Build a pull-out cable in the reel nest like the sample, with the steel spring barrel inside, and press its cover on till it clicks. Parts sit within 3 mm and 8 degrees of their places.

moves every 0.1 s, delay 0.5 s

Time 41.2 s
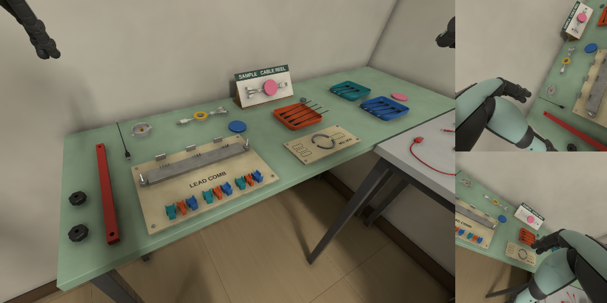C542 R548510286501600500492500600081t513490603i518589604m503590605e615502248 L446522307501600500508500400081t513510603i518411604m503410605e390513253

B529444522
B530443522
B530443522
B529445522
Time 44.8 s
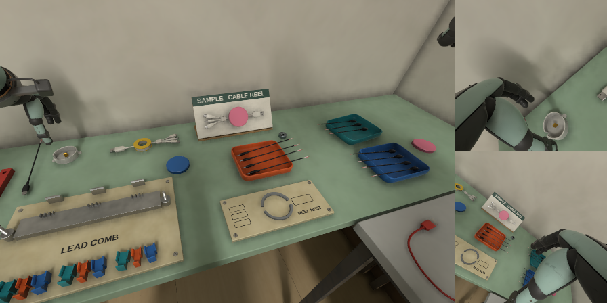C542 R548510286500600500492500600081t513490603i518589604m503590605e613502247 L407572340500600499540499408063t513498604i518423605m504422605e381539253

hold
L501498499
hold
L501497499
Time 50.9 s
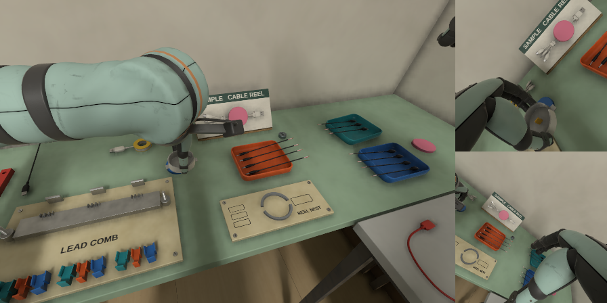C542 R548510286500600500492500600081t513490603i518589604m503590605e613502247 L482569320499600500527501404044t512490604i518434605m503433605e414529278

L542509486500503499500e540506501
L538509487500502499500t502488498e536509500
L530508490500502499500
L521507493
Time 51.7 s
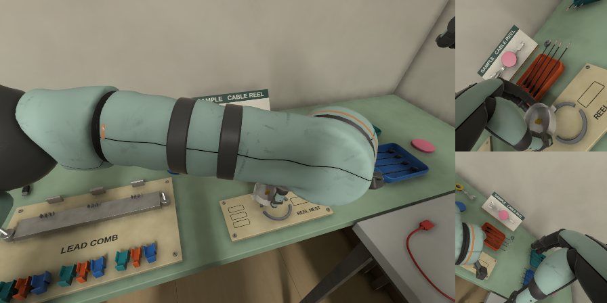C542 R548510286500600500492500600081t513490603i518589604m503590605e613501247 L522577309499600500520500402044t512490604i518434605m503433605e450529284

L499499499
L499503500501500500500
L498507502
L498509501
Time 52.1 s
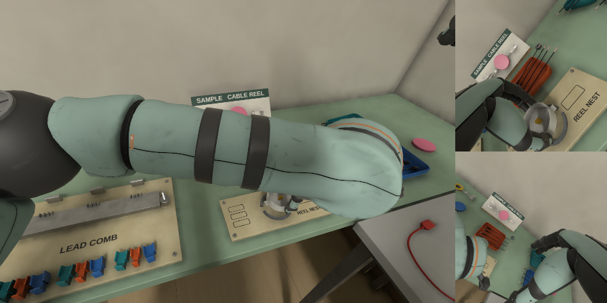C542 R547510286500600500492500600081t513490603i518589604m503590605e613501247 L526579308500600500519500402044t513490604i518434605m503433605e456530283

L499509500
L499507500
L499505499
L499503499
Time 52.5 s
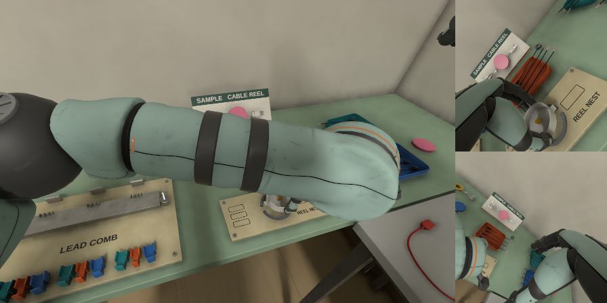C542 R548510286500600500492500600081t513490603i518589604m503590605e613501247 L526580308500600500519501402044t513490604i518434605m503433605e456531283

L499502499
L499501499
hold
hold
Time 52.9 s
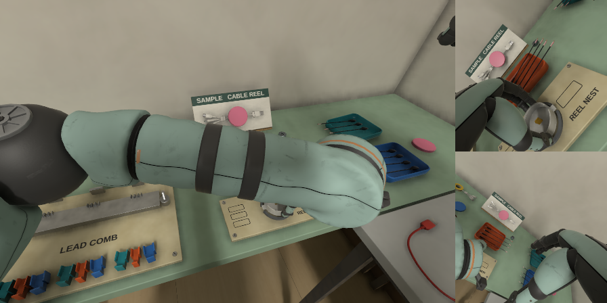C542 R548510286500600500492500600081t513490603i518589604m503590605e613501247 L526584309500600500519500402044t513490604i518434605m503433605e456534284

R499502506500502500500t500505501i500495501m500494500 Lt500494500i500504500m500502500
R498507514500505500500t500511501i500489501m500489500e497504512 Lt500501500i500501500m500501500
R497512522500508500500i500488501m500488500 Li500499500m500499500
R496516529500510500500t500513500i500488500m500488500 L499497499t500501500i500498500m500498500
R495521536500513500500t500512500i500489500m500488500 L499490499t500502500i500497500m500497500
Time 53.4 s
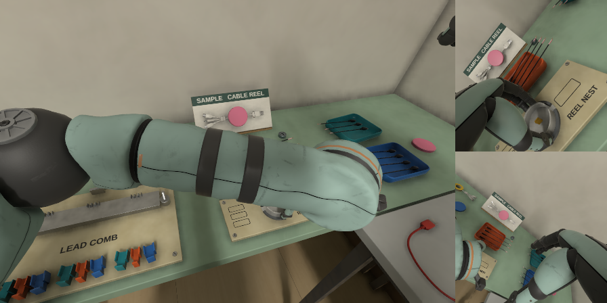C542 R548510286500600500492500600081t513490603i518589604m503590605e613501247 L526586309500600500519501402044t513490604i518434605m503433605e456535284

R495524541501515500500t500512500i500489500m500488500 L497484500t500503500i500497500m500497500
R495527543501515500500t500503500i500497500m500495500 L487481505500497500500t500505500i500494500m500495500
R495528543501515500500t501512499i500494499m500497499 L476480512500493500500t500503500
R495528542501516499500t500501500i500498500m500498500 L465482518500490500500e476494502
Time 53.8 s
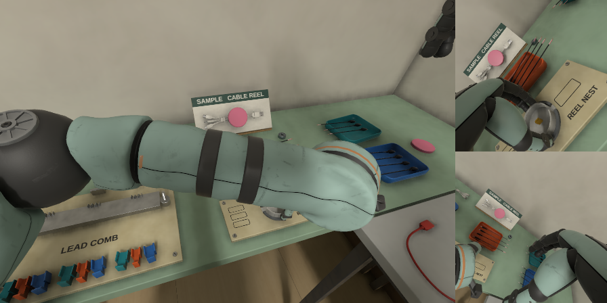C542 R547515294500600499502501600066t513500605i518578606m503579605e610503253 L526586309500600500519500402047t513492604i518433605m503432605e456535284

R496529541501516499500t500504500i500495500m500495500e479506524 L458487522500489500500
R495530541501515500500t500508499i500494500m500496500 L455491525500488500500
R496530540501515500500t502525494i500483497m500492498 L454493525500488500500
R497532539501516500500t500504500i500497500m500498500 L454496524500488500500
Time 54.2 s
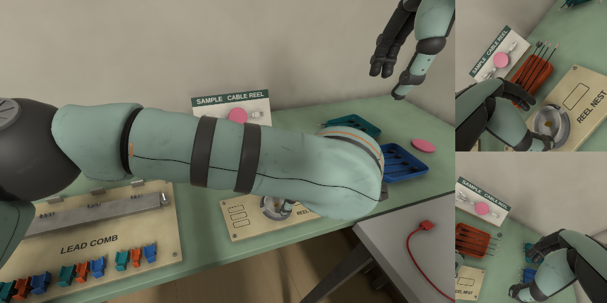C542 R545525310500600499521501598045t513510605i518567606m503568605e606504260 L524581310500600500521500402052t512494604i518429605m503429605e454531284

R496534538502516500500t499494501i500504500 L454498524501488501500
R496535537502516500500m500502501 L454499524501488501500
R496536536501515500500 L455500524500489500500
R496537534501515500500m500501500 L455500524500489500500e479512498
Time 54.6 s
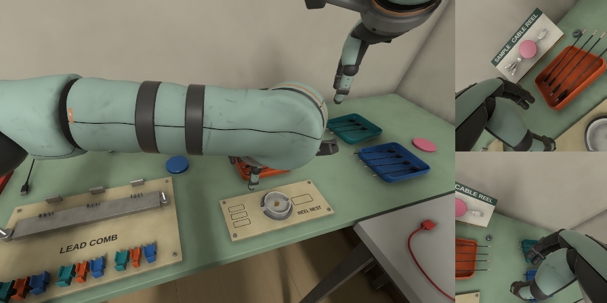C542 R544538329500600499543501590036t513515604i518563605m504564605e597506270 L507575320500600500537500407057t512496604i518426605m503426605e442528283

R496538532501515500500 L455501525500488500500
R497537529501515500500 L455503525500488500500
R498534524501513500500 L455505524501488501500
R498528518502510500500 L458505522501489501500
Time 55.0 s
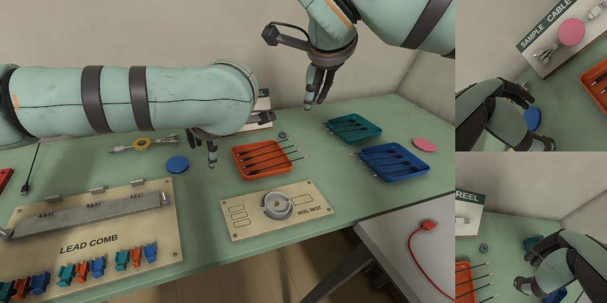C542 R542553346500600499564501577030t513519604i518561605m503562605e586513281 L486574331500600500553501415057t512496604i518426605m503426605e429528282

R499520512502508499500 L463505519501490500500
R499509505 L471505515501492500500
R500502500 L479504510501494500500
L489501504
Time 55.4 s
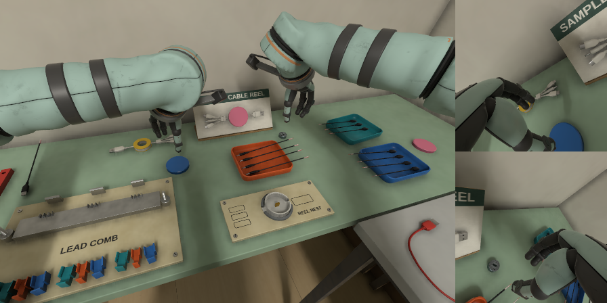C542 R541571361499600499580501560035t512516604i518563605m503563605e572524290 L466576342500600499567499426057t512496604i518426605m503426605e421531281

hold
hold
hold
hold
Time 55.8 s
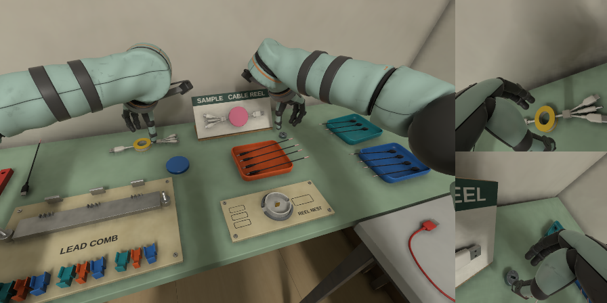C542 R541581367500600500587500550035t512516604i518563605m503563605e563532292 L450579352500600500578500437057t512496604i518426605m503426605e417535280

R500498498
R500496497
hold
hold
hold
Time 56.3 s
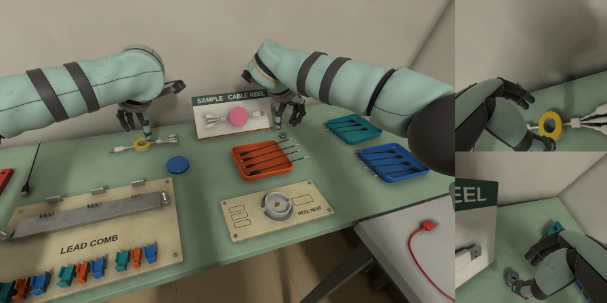C542 R541581368500600500586500550035t512516604i518563605m503563605e563532293 L447580353500600501579500439057t512496604i518426605m503426605e417536280

R500505497
R499512496500500501500
R500514497
R500513497e495507502
R500509498
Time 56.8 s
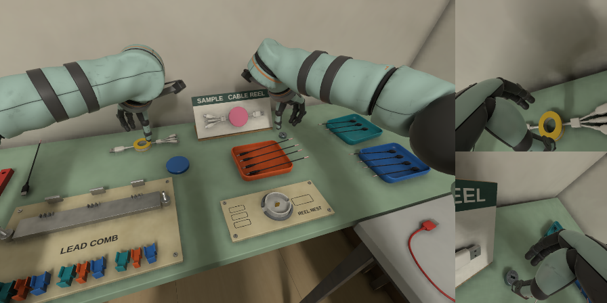C542 R541580367500600500586500550035t512516604i518563605m503563605e563531293 L447580353500600501579500439057t512496604i518426605m503426605e417536280

R500505498
hold
hold
Rt500504500i500498500m500498500
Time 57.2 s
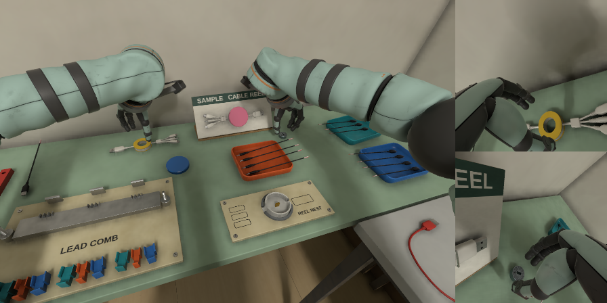C542 R540586367499600500586501550035t512516604i518563605m503563605e564534293 L447580353500600501579500439057t512496604i518426605m503426605e417536280

Rt500506500i500496500m500496500
hold
Rt500505500i500496500m500496500
Rt500505500i500496500m500496500
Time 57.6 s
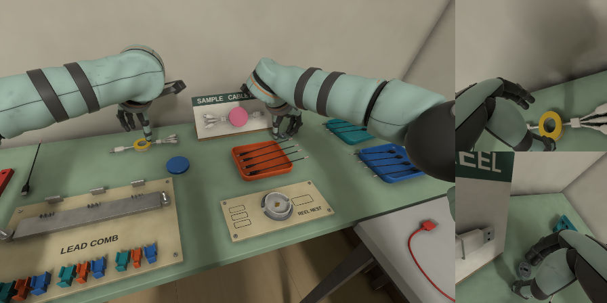C542 R540589367499600500586501550035t512516604i518563605m503563605e564534293 L447580353500600501579500439057t512496604i518426605m503426605e417536280

Rt500505500i500496500m500496500
Rt500505500i500496500m500496500
Rt500505500i500496500m500496500
Rt500503499i500498500m500496500
Rt500500499i500501500m500495500
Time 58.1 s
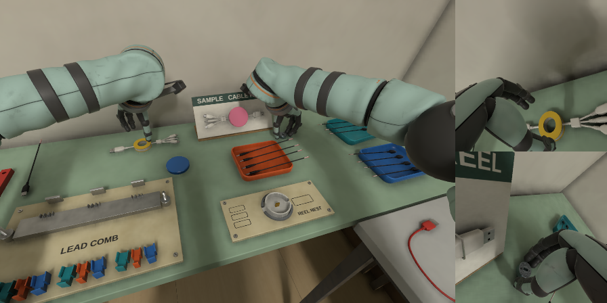C542 R540589367499600500586501550025t512521605i518559605m504558605e564534293 L447580353500600501579500439057t512496604i518426605m503426605e417536280

Rt501505499i500499500m500500499
Rt501509498i500496499m500500499
Rt501514497i500493498m500499499
Rt501511497m500497499
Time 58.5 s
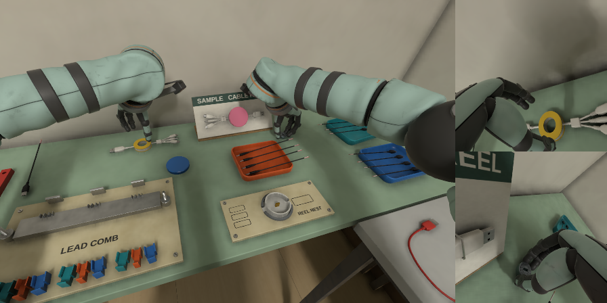C542 R540589367499600500586501550018t512524605i518555605m504554605e564534293 L447580353500600501579500439057t512496604i518426605m503426605e417536280

Rm500496499
hold
hold
R500491499i499493498
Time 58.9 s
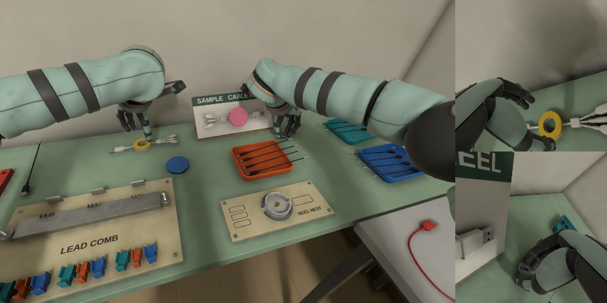C542 R540589367499600500586501550016t513526604i518555605m503554605e564534293 L447580353500600501579500439057t512496604i518426605m503426605e417536280

R500482498
R500473494500497500500t501510497
R498469488500493500500
R495470478500487500500
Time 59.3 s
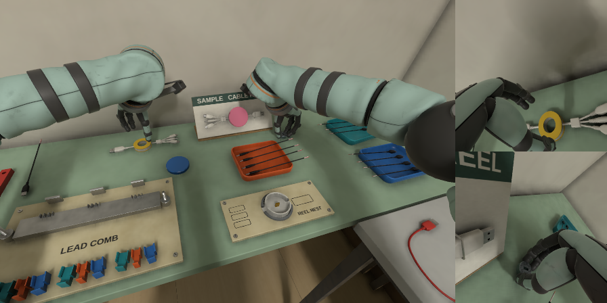C542 R540589367499600500586501550015t513526604i518555605m503553605e564534293 L447580353500600501579500439057t512496604i518426605m503426605e417536280

R493474469500483500500
R491480462500482500500
R490487459499482500500
R489493457499482500500
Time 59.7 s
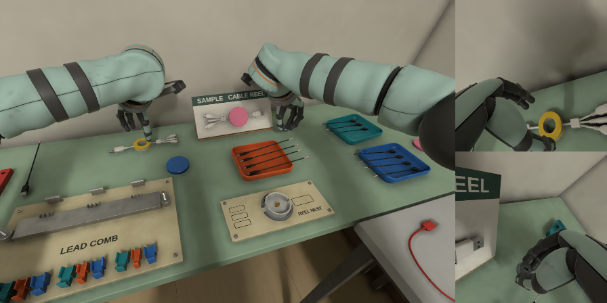C542 R540580365499600500585501553015t513526604i518555605m503553605e565530292 L447580353500600501579500439057t512496604i518426605m503426605e417536280

R489496457499482500500
R489499457499482501500
R489502457499482501500e519503492
R489506457499482500500e517506494
